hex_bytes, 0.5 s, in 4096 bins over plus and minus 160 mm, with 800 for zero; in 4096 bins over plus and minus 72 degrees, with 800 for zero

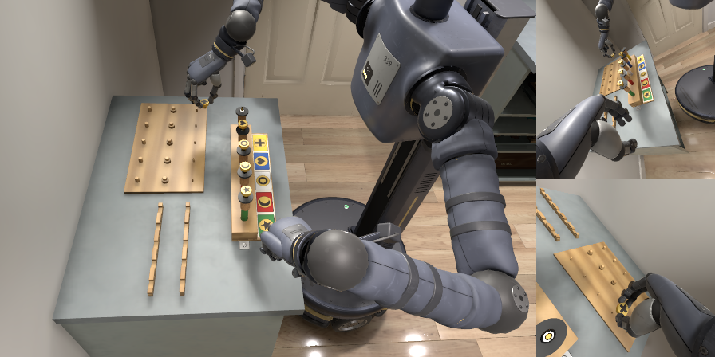R -114 718 848, 0 100 0, -91 0 -40, 16, tips 15 31 124, 24 62 125, 7 62 125, -10 40 59, -21 40 53. L 90 625 331, 0 100 0, 41 0 -91, 31, tips 15 -24 124, 24 -70 125, 6 -70 125, -10 -40 66, -21 -39 60. Base. Camera 829, 6 77 63, 100 -8 0

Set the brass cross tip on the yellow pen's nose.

B0751157F800800800FBD8008008008008008008008008007FC8107E47FA80D7EA800800800800800800AF5800800800800800800800800800800800800800800800800800800
